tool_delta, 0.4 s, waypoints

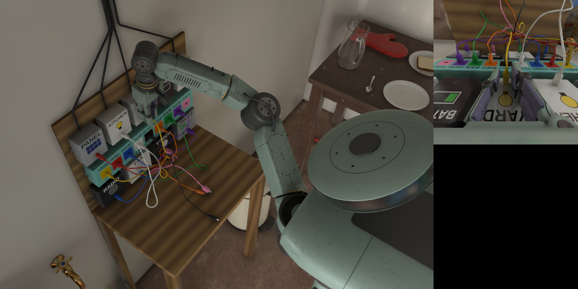R -217 944 917, -8 99 7, -60 1 -80, 23. Base. Camera 1250, 0 77 64, 100 0 0

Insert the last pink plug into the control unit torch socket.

R513500483498501489500 B500500500
